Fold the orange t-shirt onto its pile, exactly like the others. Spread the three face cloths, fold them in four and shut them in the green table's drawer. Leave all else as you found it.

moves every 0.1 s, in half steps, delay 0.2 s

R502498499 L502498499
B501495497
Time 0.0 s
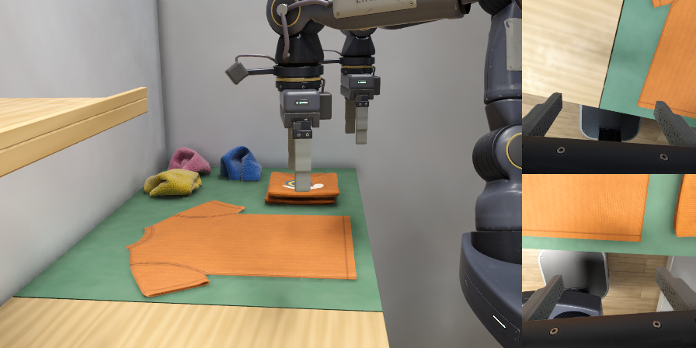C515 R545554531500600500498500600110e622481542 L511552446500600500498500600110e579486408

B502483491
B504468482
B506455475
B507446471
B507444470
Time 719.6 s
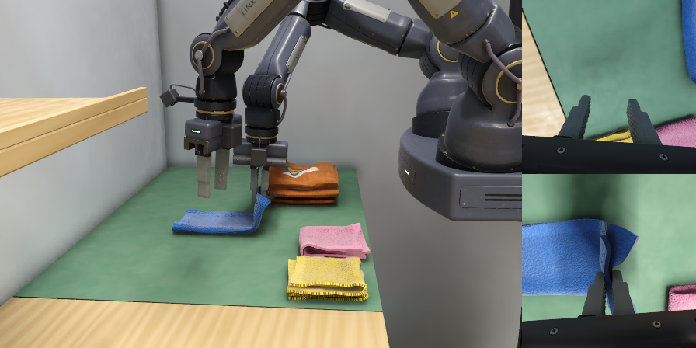C515 R494588536495600501599505490008e528483591 L476567481492600504546500589043e533459448

R457476506499502492500
R457484506499502492500
R455496507501500491500
R454506508500500489500
R455514505498500490500
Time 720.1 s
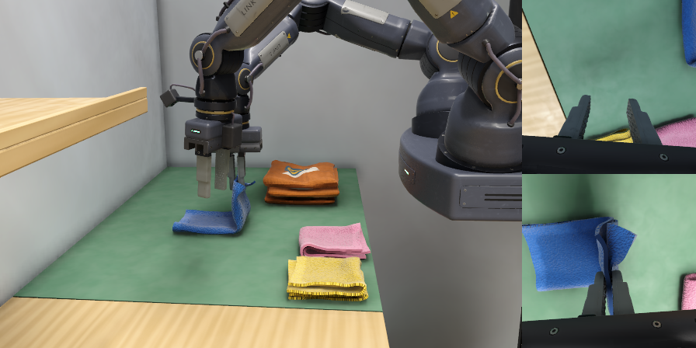C515 R482582538503600500599497489008e527487591 L476567481492600504546500589043e533459448

R455518507499500492500
R459522506499500492500
R461526505500500494500
R462530507500502494500
R462530507499502492500
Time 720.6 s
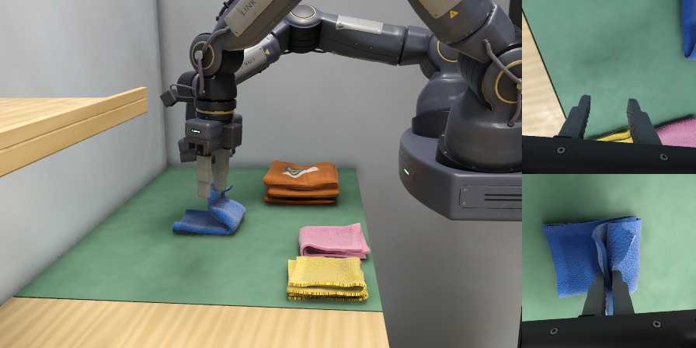C515 R470586539512599499599488489008e522498585 L476567481492600504546500589043e533459448

R459528506499500492500
R464522506500500494500
R478512505
R494502502500500500500
hold
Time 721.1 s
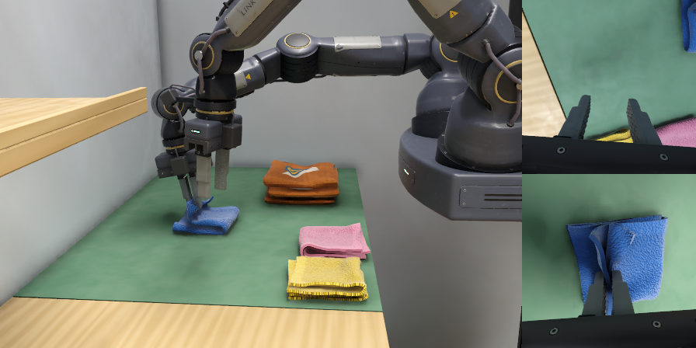C515 R460594541519598498597481488008e519514572 L476567481492600504546500589043e533459448

hold
hold
hold
R503502501
R503504501
R504504498
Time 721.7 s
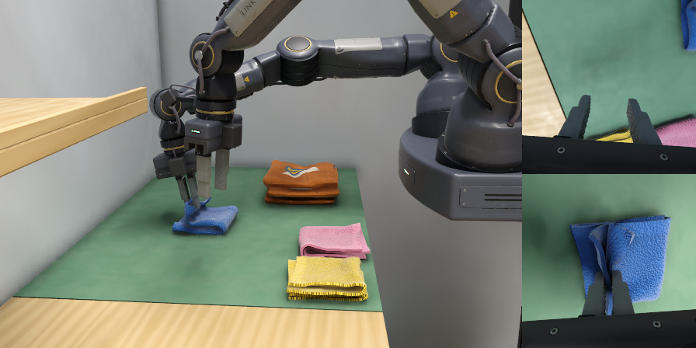C515 R459594541519598498598481489008e519516570 L476567481492600504546500589043e533459448

R504504498
R502504499
R503502501500500500496
R503500501500500500497
R503498501500500500509
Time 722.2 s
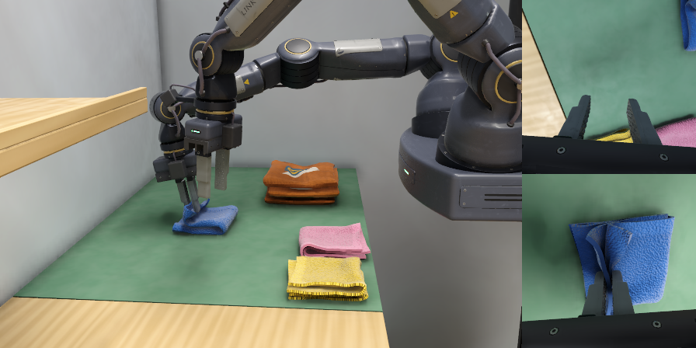C515 R459595540519598498598481489008e519517569 L476567481492600504546500589043e533459448

hold
R500498500501500502522
hold
R501498502501500502517
R499496503
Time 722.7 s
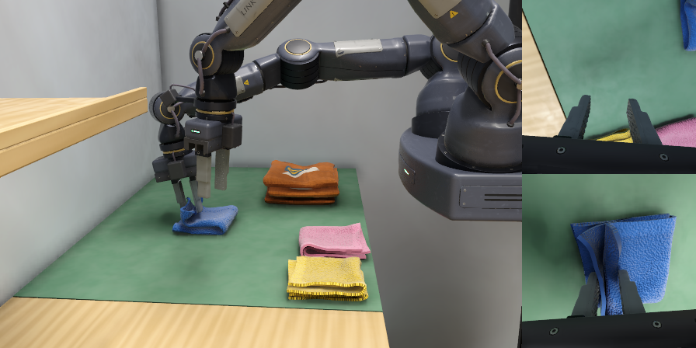C515 R459595540518598498598482489029e519518568 L476567481492600504546500589043e533459448

R497496503499500503507
R498496501499500503500
R498496501500500504503
R496492502500500506500
R495488504501500508504
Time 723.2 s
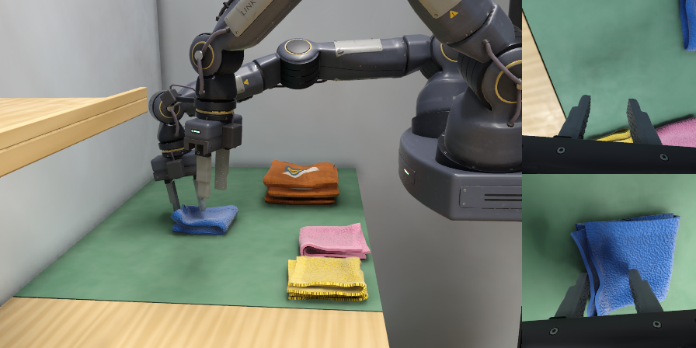C515 R457595540517599498598483489050e519518568 L476567481492600504546500589043e533459448

R493482503502500510500
R493480503503500512500
R492476501501500513500
R493474503501500513503
R494474502500500511500
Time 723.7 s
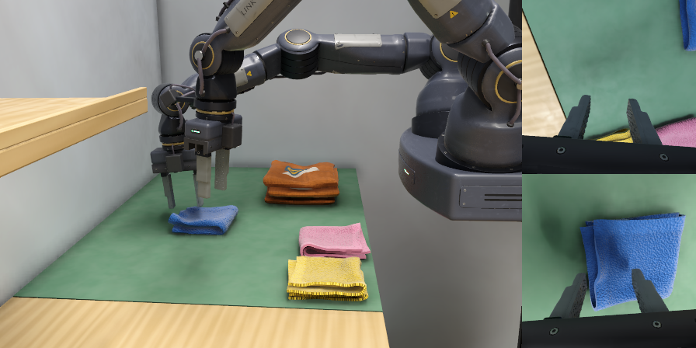C515 R455592541508600500599492488054e519512572 L476567481492600504546500589043e533459448

R499476503501500508500
R504478500500500506500
R511480500500500506500
R519480499
R525482498
